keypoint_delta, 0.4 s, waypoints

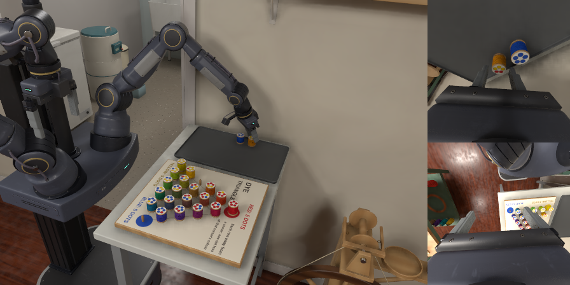R -368 420 717, 0 100 0, 35 0 94, 110. L 192 741 1193, 36 92 15, -39 0 92, 46. Base. Camera 791, 2 55 84, 100 -4 0

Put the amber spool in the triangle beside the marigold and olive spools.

R500500500 L499522500508499483494499518 B500500500
